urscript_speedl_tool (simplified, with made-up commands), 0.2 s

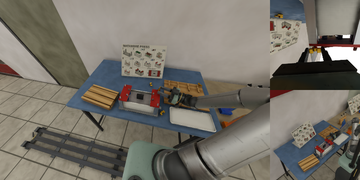R 178 482 410, -88 0 47, -47 0 -88, 43. Base. Head 12 50. Camera 1448, 0 76 65, 100 0 0

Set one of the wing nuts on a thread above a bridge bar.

speedl(in_tool([0.014, -0.002, -0.003, 0.00, 0.00, 0.00]), a=5)
rq_move(179)
set_base([0.000, 0.000, 0.00])
set_head([0.00, 0.00])
